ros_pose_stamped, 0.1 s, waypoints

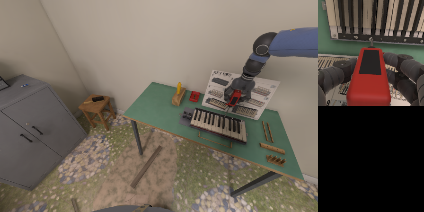R 806 -361 197, 16 -6 -99, 23 97 -2, 36, tips 0 -30 176, 15 28 177, -15 28 177. Base. Camera 132 2 704, 71 14 -69, 19 -98 -1
pose: {position: {x: 0.8062, y: -0.3610, z: 0.1967}, orientation: {x: 0.115, y: 0.990, z: -0.021, w: 0.084}}
gripper: {position: 0.0357}
thumb: {thumb_x: 0.0000, thumb_y: -0.0303, thumb_z: 0.1762}
index: {index_x: 0.0152, index_y: 0.0278, index_z: 0.1772}
middle: {middle_x: -0.0152, middle_y: 0.0280, middle_z: 0.1771}
base: {forward: 0.0000, left: 0.0000, turn_left: 0.000}

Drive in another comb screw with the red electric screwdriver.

pose: {position: {x: 0.8068, y: -0.3647, z: 0.2028}, orientation: {x: 0.115, y: 0.990, z: -0.021, w: 0.083}}
gripper: {position: 0.0219}
thumb: {thumb_x: 0.0000, thumb_y: -0.0043, thumb_z: 0.1666}
index: {index_x: 0.0152, index_y: 0.0059, index_z: 0.1696}
middle: {middle_x: -0.0152, middle_y: 0.0059, middle_z: 0.1696}
base: {forward: 0.0000, left: 0.0004, turn_left: 0.000}
